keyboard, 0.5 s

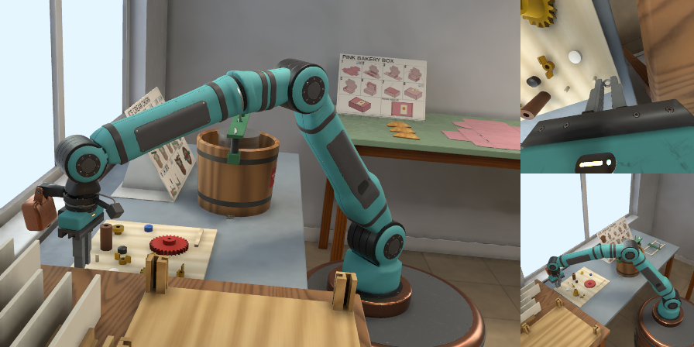R -329 585 1106, 0 100 0, -19 0 -98, 14. Base. Camera 645, 2 31 95, 100 -8 0

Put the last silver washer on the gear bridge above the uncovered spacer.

> d62 r85 w89 i1 q1 x14
